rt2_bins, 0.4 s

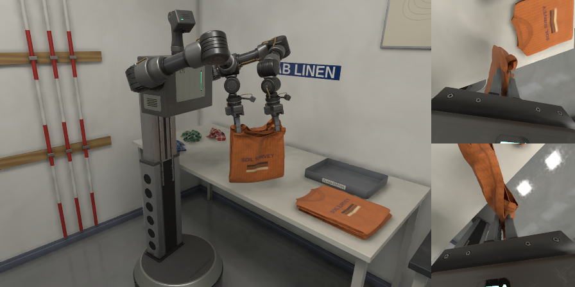R 397 21 352, 15 5 -99, 74 -67 8, 9. L 520 175 346, 18 7 -98, 74 -67 9, 8. Base. Camera 1098 -1112 736, -56 76 -32, 81 59 1

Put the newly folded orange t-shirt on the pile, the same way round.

0 127 128 128 128 128 128 241 128 128 128 128 128 128 244 103 130 95
